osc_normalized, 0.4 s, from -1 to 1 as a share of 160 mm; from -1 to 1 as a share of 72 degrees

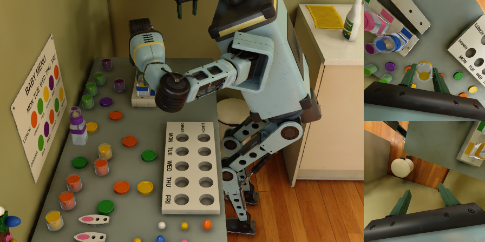R 363 -273 199, 0 0 -100, 75 67 0, 69. L 428 274 177, -1 1 -100, -62 78 1, 40. Base. Camera 30 1549 1050, 15 -76 -63, -98 -19 0

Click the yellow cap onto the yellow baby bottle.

[-0.016, -0.038, -0.023, 0.000, 0.000, 0.000, -0.26, 0.137, -0.583, 0.088, -0.002, 0.000, 0.000, 0.48, 0.000, 0.000, 0.000]
